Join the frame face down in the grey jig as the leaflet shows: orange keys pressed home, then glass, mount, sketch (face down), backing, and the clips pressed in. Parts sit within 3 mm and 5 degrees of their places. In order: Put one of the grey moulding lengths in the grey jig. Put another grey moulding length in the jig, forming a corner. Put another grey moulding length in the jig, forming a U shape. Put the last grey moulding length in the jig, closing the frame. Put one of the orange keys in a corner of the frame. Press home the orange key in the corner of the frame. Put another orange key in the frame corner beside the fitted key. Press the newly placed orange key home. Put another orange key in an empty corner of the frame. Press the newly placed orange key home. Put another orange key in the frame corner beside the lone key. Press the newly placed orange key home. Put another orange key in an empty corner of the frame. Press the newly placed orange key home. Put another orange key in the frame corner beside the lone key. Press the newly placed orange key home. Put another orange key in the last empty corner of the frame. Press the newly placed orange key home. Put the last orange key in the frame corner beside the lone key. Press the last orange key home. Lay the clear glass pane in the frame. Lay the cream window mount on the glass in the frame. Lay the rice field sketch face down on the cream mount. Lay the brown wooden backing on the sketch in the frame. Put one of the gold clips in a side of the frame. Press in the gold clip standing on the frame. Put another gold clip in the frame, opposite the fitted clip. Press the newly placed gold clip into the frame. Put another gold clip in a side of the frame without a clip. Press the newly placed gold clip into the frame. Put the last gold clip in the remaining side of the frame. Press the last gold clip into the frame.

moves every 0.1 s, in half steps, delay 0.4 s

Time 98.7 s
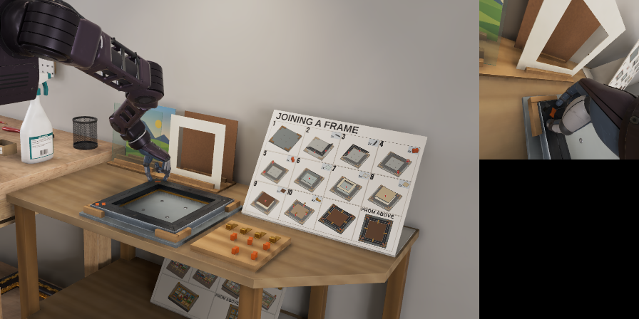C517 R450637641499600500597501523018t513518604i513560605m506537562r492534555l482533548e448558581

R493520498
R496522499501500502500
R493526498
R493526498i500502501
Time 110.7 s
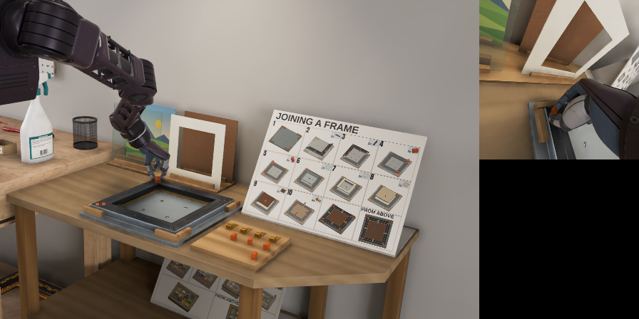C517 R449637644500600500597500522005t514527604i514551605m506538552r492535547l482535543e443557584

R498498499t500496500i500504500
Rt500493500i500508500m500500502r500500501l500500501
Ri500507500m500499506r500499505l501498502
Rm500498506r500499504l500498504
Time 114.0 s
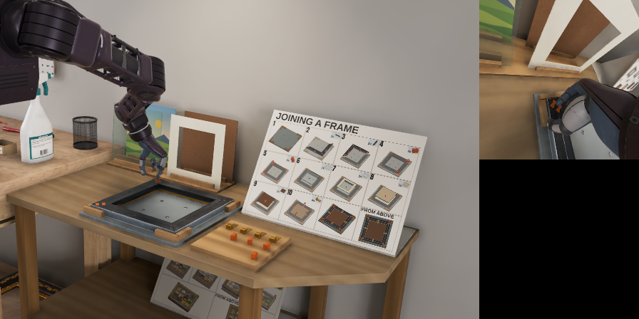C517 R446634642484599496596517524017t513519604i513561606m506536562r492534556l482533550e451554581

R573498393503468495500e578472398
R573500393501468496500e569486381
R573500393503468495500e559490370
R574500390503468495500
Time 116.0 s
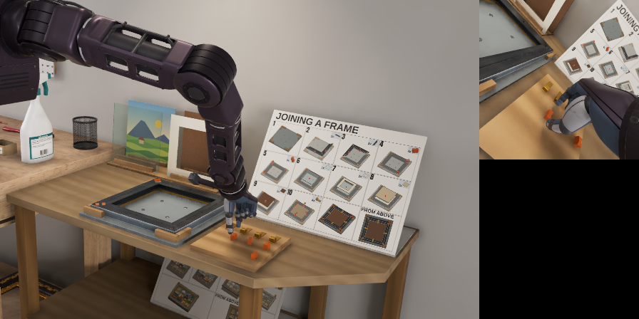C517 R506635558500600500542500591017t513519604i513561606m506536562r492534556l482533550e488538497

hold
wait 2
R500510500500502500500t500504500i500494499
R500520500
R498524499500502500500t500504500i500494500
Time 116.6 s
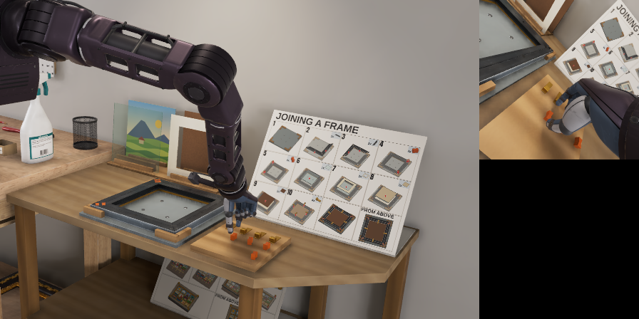C517 R506635558500600500542500591017t513519604i513561606m506536562r492534556l482533550e488538497

R498518501t500504500i500496500
R498510501i500496500
Rt499503500i500495500
Rt499503500i500496500
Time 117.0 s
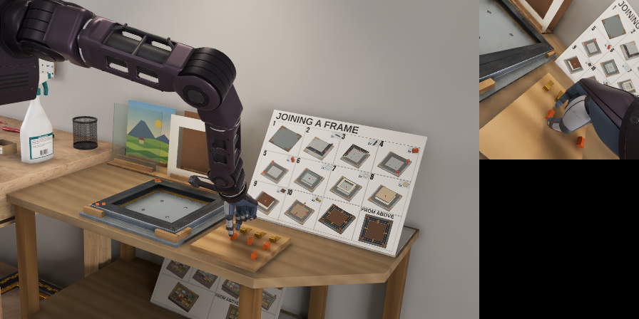C517 R506638558500600500543500590012t513522604i513556605m506536562r492534556l482533550e488540498

Rt500502500i500499500
Rt501504499i501496499r500500499
R498500501t501508498i501492497m500500498r500500498l500500498
Rt501511497i502488496m500500497r500500497
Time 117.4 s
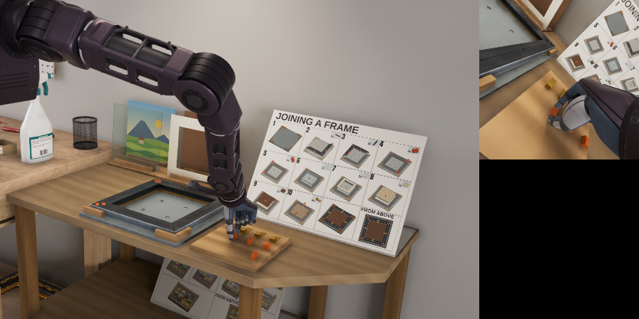C517 R506640558500600500543500590006t513525604i513552606m506536562r492534556l482533550e488542498

Rl500500498
Rt501512496i502489496m500500497r499500498l500500498
Rr499500498
Rm500500497r500500498l500500498
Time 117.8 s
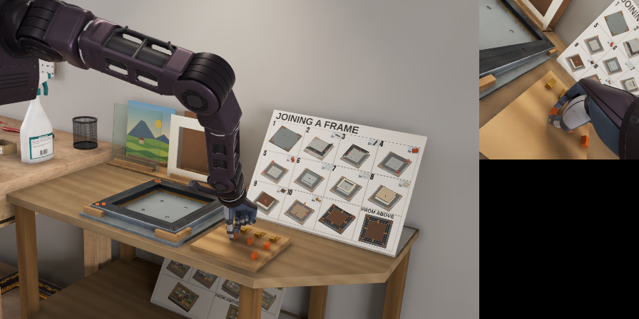C517 R506640558500600500543500590005t513526604i513550605m506537561r492534554l482533549e488542498

R497482505
R497452511500498500500m500500497r500500498l500501498
R492444538500488500500
R485462575500474500500m500500498r500500498l500501498
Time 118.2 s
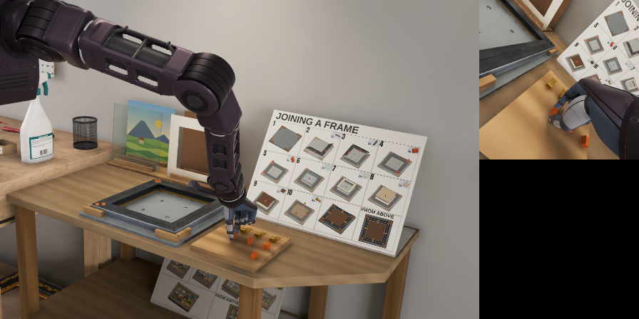C517 R506640558500600500543500590004t513526604i514550605m506537558r491534552l482533546e488542498

R481486612500460500500
R480496631500454500500
R480498635500454500500m500501499r500501499l500501499
R478498632500454500500
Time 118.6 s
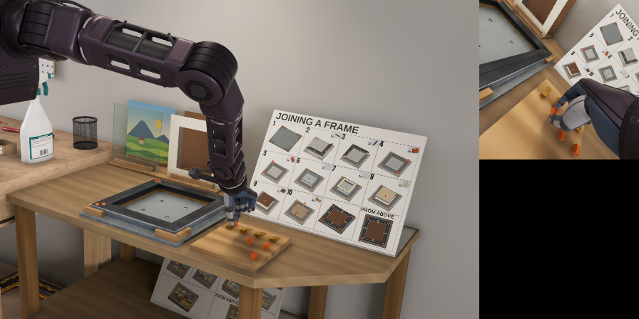C517 R506632562500600500539500592004t513526604i514550605m506537555r492534549l482534544e489537498

R478498632500454500500
R477498632499454498500e466520633
R479504611499462498500r499501499e463536601
R483516570500476500500e470548559
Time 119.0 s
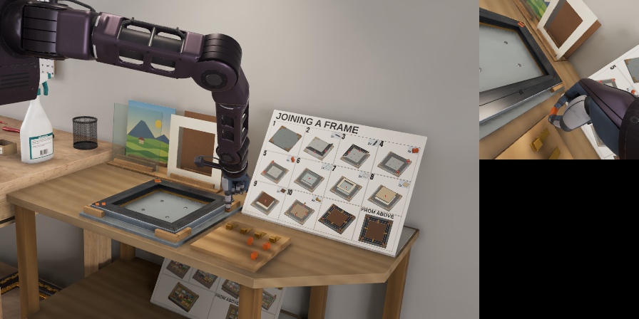C517 R502631587500600500510500600004t513527604i514550605m506537553r492534548l482535543e492536520

R493520531502488499500
hold
R498502501
hold
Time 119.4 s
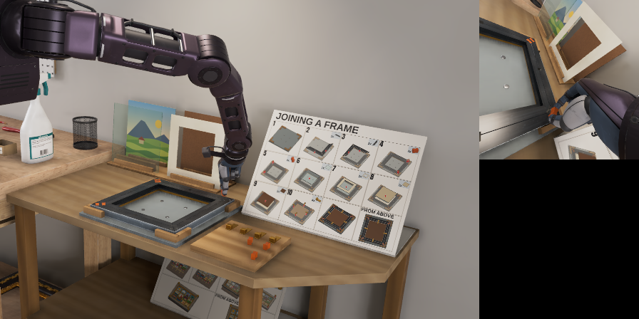C517 R498632611500600499481501598005t513527604i514550605m506538553r491535547l482536543e486539546

hold
R496500499
R498504499
R499508498
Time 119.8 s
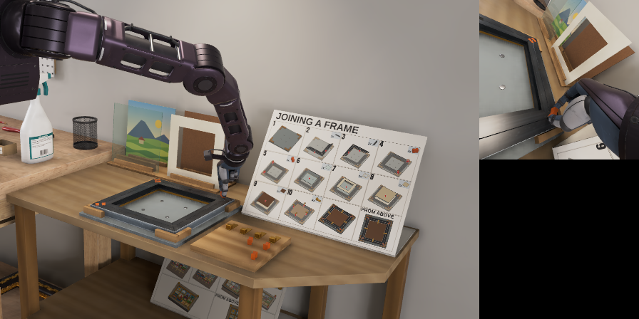C517 R498634613500600500478500598005t513527604i514550605m506538553r491535547l481536543e483544550

R498508499
R498506499e500514494
R498506499
hold
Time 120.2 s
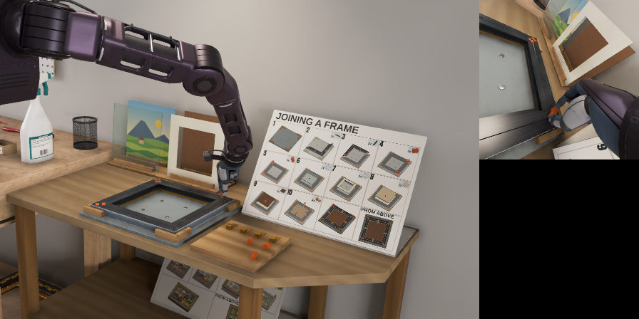C517 R498635613500600500478500598005t513527604i514550605m506538553r491535547l481536543e483544550

R498504499
R498498501
Rt502511497r500501500
hold
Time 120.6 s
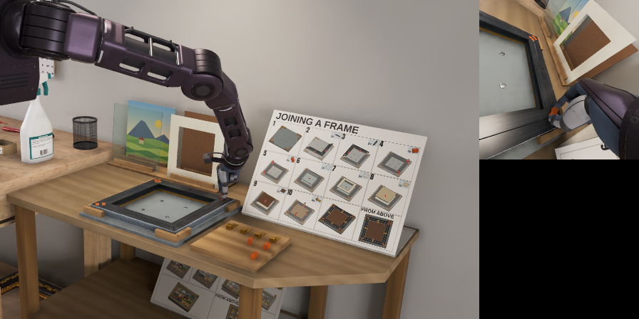C517 R498636613500600500478500598005t513526604i514550605m506538553r491535547l481536543e483546549

R498500499
hold
hold
R498494499
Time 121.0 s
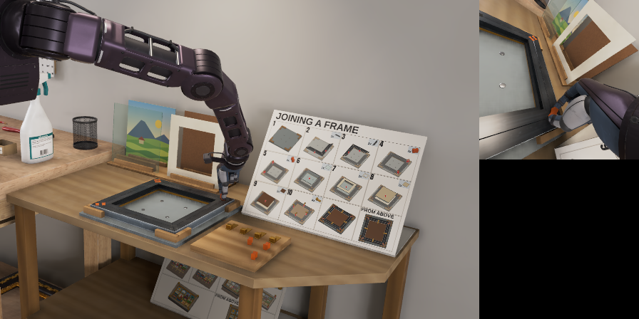C517 R498636613500600500478500598005t513526604i514550605m506538553r491536547l481536543e483546549

R498490499
R498490499
hold
R498496499
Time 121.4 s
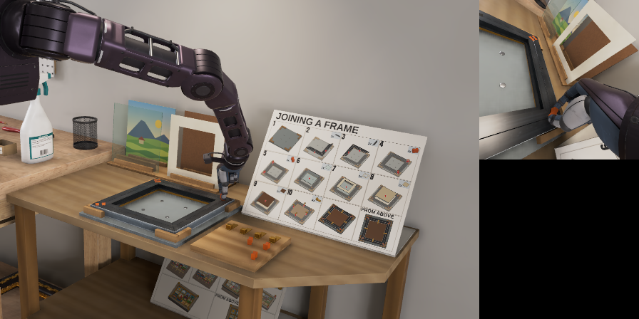C517 R498636613500600500478500598005t513526604i514550605m506538553r491536547l481536543e483546549

hold
hold
hold
hold
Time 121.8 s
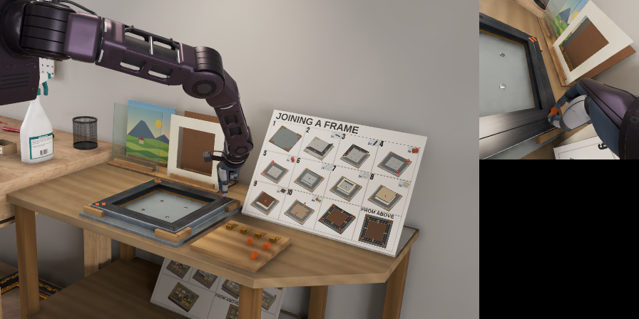C517 R498635613500600500478500598005t514526604i514550605m506538553r491536547l481536543e484545549

R495498497
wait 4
R498500501
R498502501
R498506501
R498506499
R498506499
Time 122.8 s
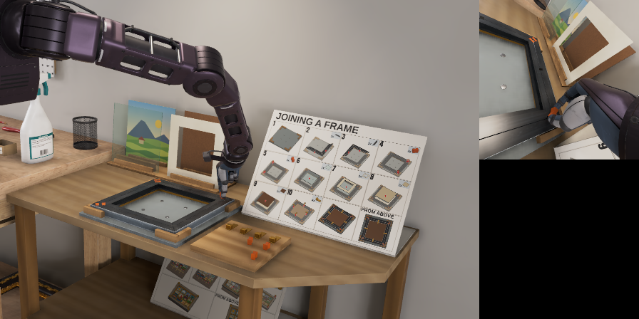C517 R498635613500600500478500598005t514526604i514550605m506538553r491536547l481536543e484545548

R496506499
hold
hold
hold
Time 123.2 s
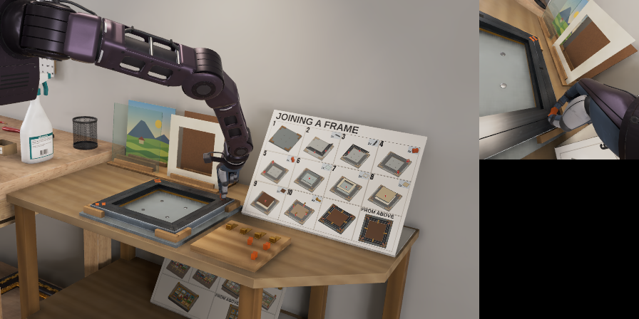C517 R498636613500600500478500598005t514526604i514550605m506538553r491536547l481536543e483546549

Rt501506499i501495499
Rt500501500i500499500
Rt500498500i500502500
Rt500496500i500504500
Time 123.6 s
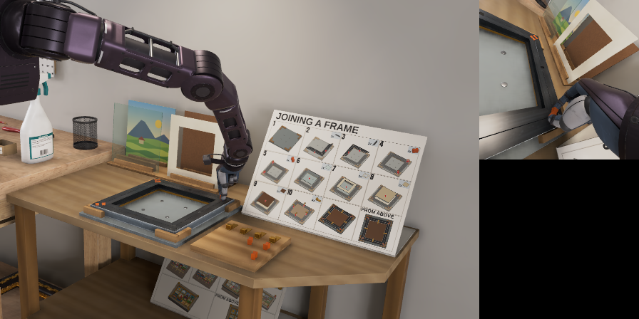C517 R498637613500600500478500598005t514526604i514550605m506538553r491536547l481536543e483547549

Rt500492500i500509500m500500502r500500501l500500501
Ri499508500m500499504r500500503l501498503
Rt499496500m500500505r500499503l501497504
Rt499499500m500500505r500498505l500499503
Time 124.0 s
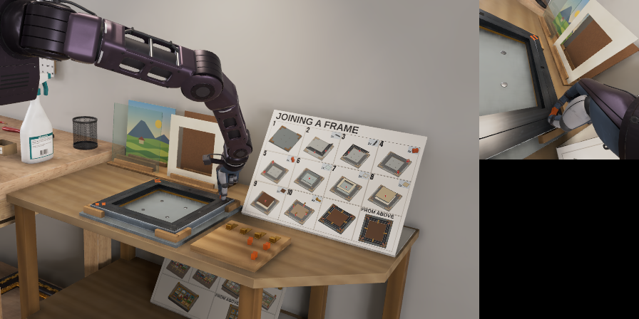C517 R498637613500600500478500598007t513525605i514551605m506538553r491536547l481536543e483547549

Rm500500505r500499503l500500502
Rr500501503l500500501
Rr500500502l500500501
R498496501l500500501
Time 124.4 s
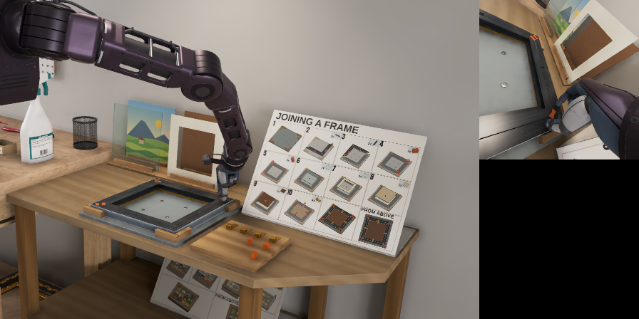C517 R498637613500600500478500598018t513518605i513560605m506537557r491536550l482534545e483547549

R499490496494500500500l500500501
R500482487484500496500r500500501l501500501e505470509
R503482480477500494500r500500501l501500501e503464512
R506492477475500495500e497474518
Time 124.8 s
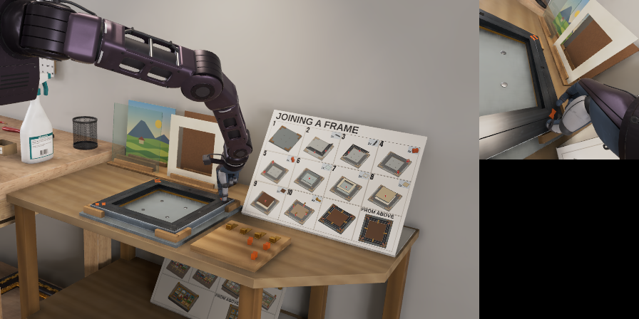C517 R498637613500600500478500598018t512518605i513560605m506537562r491535554l481533548e483547549

R503504480480500496500r500499501l500500501e494490521
R501516489e493510511
R497522497e494526500
R498522499
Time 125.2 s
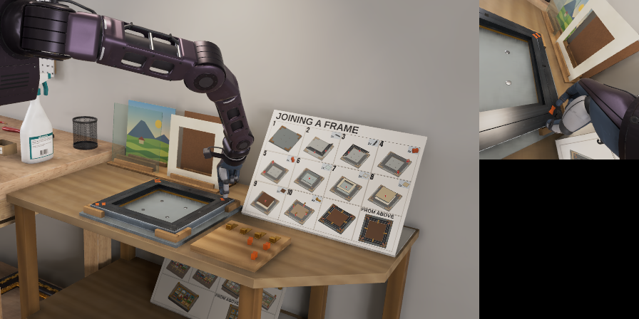C517 R498635610502599490478510597018t512518605i513560605m506537562r491535555l482533549e483542550

R498524494i500503501
hold
R500512492i499505502
R500492492i499507502
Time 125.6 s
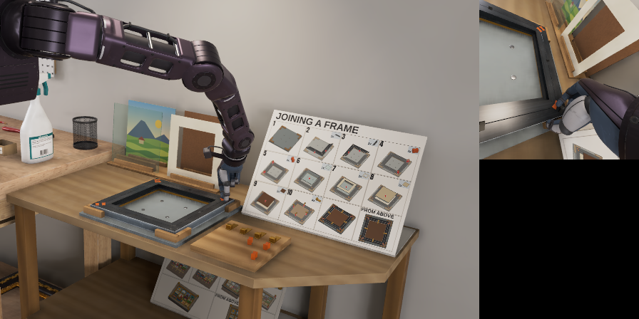C517 R499637609504599484478516596017t512518605i513558604m506537562r491534556l482533550e482543553

R498484492e510478491
R498486499i500505501e506486492
Ri500499500
hold
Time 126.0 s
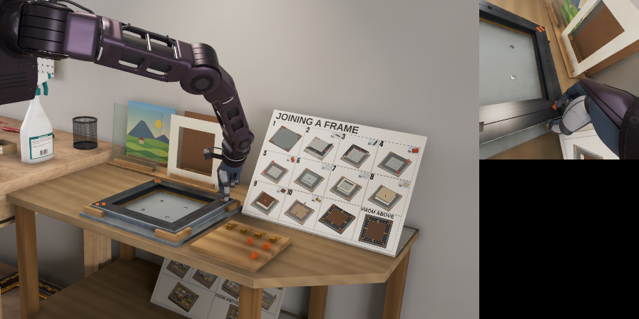C517 R499637608504599485478516596017t512518605i513558605m506537562r491534556l482533550e482544552

Ri500497499
R500496494500502500500
R513488467502512499500
R526480434504524501500e533472428
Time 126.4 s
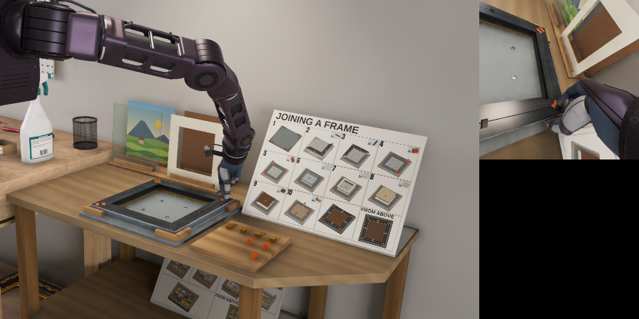C517 R499635608504599483478517596020t512518605i512563606m506537562r491534556l482533550e483541551

R538482403509536502500e539476392
R546490386511542501500e532482384
R550496379510546499500e523486387
R550498379508546500500
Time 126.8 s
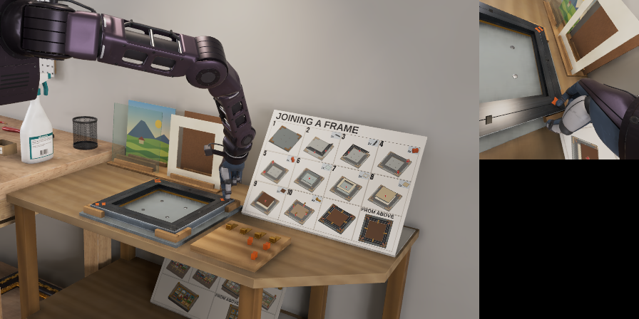C517 R501634604503599484483517597018t512518605i512561605m506537562r491534556l482533550e485540549

R546500380508546500500
R548500379510546497500
R549500377509546495500
R546500380509544495500
